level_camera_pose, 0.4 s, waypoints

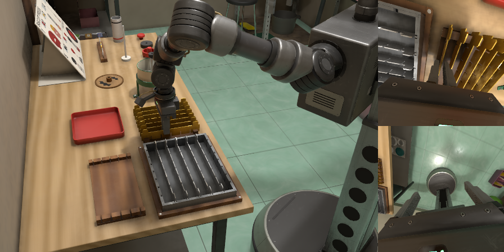R 338 493 1450, 0 100 0, 68 0 73, 110. L -75 786 1087, 0 100 0, -28 0 96, 11. Camera 826, 0 58 81, 100 0 0
R585623613500600500568500573110 L481697522500600500472500596011

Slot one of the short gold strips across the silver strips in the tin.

L481700522500600500472500596011
